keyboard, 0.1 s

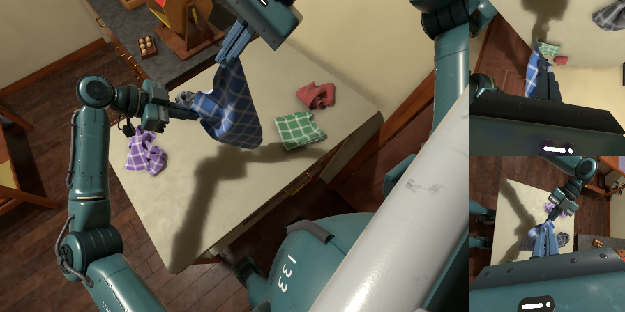R -40 261 313, -64 76 -12, -69 -50 52, 2. L -145 439 333, 76 63 18, -21 -2 98, 2. Base. Camera 1505, -8 90 43, 100 9 0

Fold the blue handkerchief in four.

R> d4 f3 w4 k1 q2 j1 L> a4 r7 s4 k1 q2 j2
